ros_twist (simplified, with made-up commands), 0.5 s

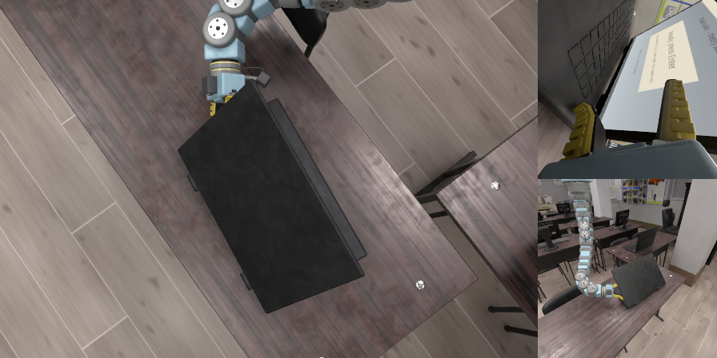R 645 110 81, 29 95 -14, -45 26 85, 91. Base. Camera 630 328 1076, -5 -12 -99, -95 30 1

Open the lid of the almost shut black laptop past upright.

twist: {linear: {x: 0.047, y: 0.001, z: 0.000}, angular: {x: -0.01, y: 0.64, z: -0.09}}
gripper: {position: 0.092}
cmd_vel: {linear: {x: 0.000, y: 0.000}, angular: {z: 0.000}}
